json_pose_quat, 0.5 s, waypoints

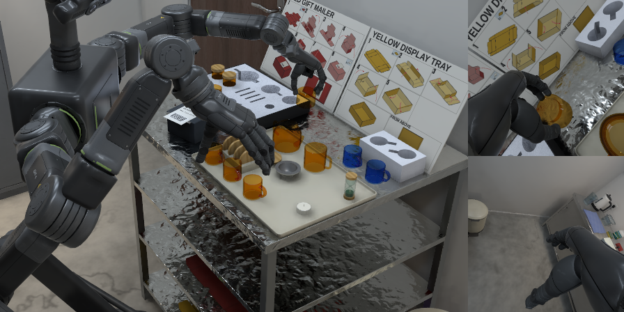R 430 -356 415, 0 0 -100, 100 0 0, 96, tips 15 -12 123, 21 106 124, 4 106 125, -13 107 122, -28 104 102. L 549 474 147, 0 0 -100, -94 -34 0, 51, tips 15 -12 124, 24 -79 126, 7 -79 125, -10 -43 56, -22 -41 51. Base. Camera 550 -1325 1036, -10 84 -53, 99 12 0
{"right": {"position": [0.430, -0.356, 0.415], "rotation": [0.001, 0.708, 0.707, -0.002], "gripper": 0.096, "thumb": [0.015, -0.012, 0.123], "index": [0.021, 0.106, 0.124], "middle": [0.004, 0.106, 0.125], "ring": [-0.013, 0.107, 0.122], "little": [-0.028, 0.104, 0.102]}, "left": {"position": [0.549, 0.474, 0.147], "rotation": [0.001, 0.819, -0.574, -0.001], "gripper": 0.051, "thumb": [0.015, -0.012, 0.124], "index": [0.024, -0.079, 0.126], "middle": [0.007, -0.079, 0.125], "ring": [-0.010, -0.043, 0.056], "little": [-0.022, -0.041, 0.051]}, "base": [0.000, 0.000, 0.000]}

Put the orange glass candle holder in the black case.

{"right": {"position": [0.429, -0.356, 0.415], "rotation": [0.001, 0.708, 0.706, -0.001]}, "left": {"position": [0.509, 0.584, 0.130], "rotation": [0.003, 0.833, -0.553, -0.001], "gripper": 0.037, "thumb": [0.015, -0.025, 0.123], "index": [0.024, -0.073, 0.125], "middle": [0.006, -0.071, 0.124], "ring": [-0.011, -0.044, 0.055]}}
